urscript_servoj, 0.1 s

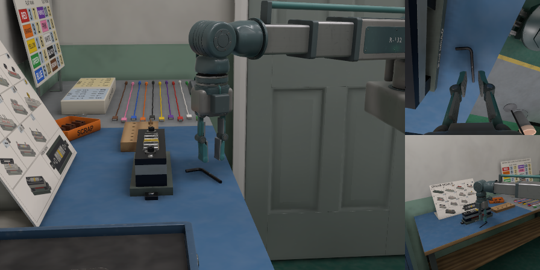R joints -29 93 106 106 0 -92 -81, 638 323 902, 0 0 -100, -94 -34 0, 23. Torso joints 609. Base. Camera 743 1370 1217, -8 -96 -25, -100 8 0
servoj([-0.5035, 1.6163, 0.106, 0.106, -0.0051, -1.6144, -1.4123])
rq_move(194)
set_torso([0.609])
set_base([0.000, 0.000, 0.0000])

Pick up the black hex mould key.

servoj([-0.5021, 1.6043, 0.106, 0.106, -0.0008, -1.6100, -1.4223])
set_base([0.000, 0.000, -0.0002])
